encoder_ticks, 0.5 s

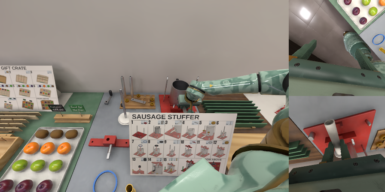R joints 82 81 -111 109 -143 64 -123, 398 -477 93, 27 -19 -95, 51 86 -3, 19. L joints 135 96 -110 124 152 -139 83, 301 442 342, 1 0 -100, 0 -100 0, 110. Torso joints 404. Base. Camera 116 -41 625, 63 -36 -69, -49 -87 0
2985,2971,790,3294,422,2779,650,19,3585,3137,791,3457,3774,465,2998,110,404,0,0,2048

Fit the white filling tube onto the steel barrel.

2971,2954,781,3278,400,2742,669,0,3585,3137,791,3457,3775,465,2998,110,404,0,0,2048
